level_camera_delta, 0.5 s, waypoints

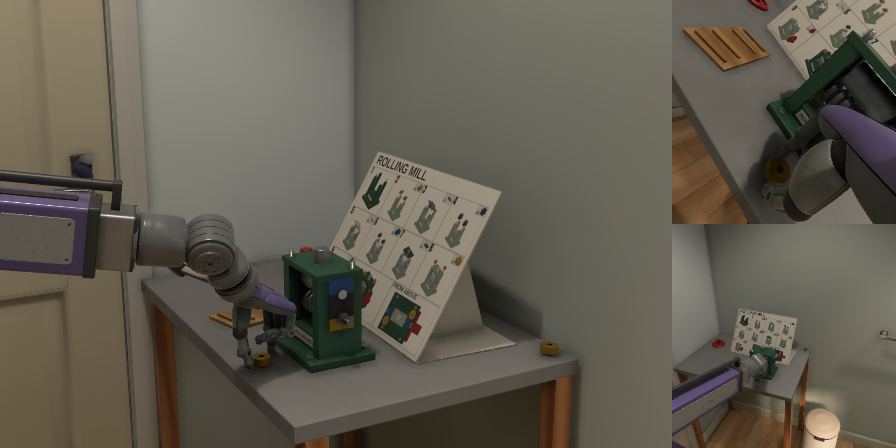R -117 534 1303, 0 100 0, 62 0 78, 17, tips 15 22 122, 15 73 123, 6 36 87, -9 32 78, -18 32 70. Base. Camera 555, 0 25 97, 100 1 0

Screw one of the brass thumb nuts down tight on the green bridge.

R500504500500500500489t500506500i500490499m500500500r500499499l501500501
